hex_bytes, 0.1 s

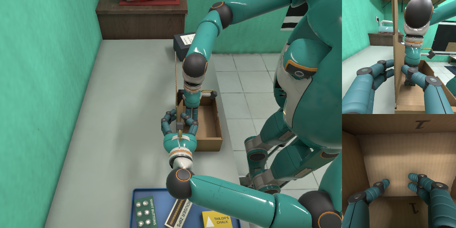R 71 681 575, -1 100 0, 3 0 -100, 39, tips 0 -29 145, 12 28 146, -12 27 146. L 26 560 476, 0 14 99, 100 1 0, 11, tips 0 13 144, 12 -15 146, -12 -15 146. Base. Camera 1500, 0 76 65, 100 0 0

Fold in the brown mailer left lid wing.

800800800800800800A7B80080080080080F7F480080E7FF7FF7ED808800800800FB28007F07FF800800800800800800800800800
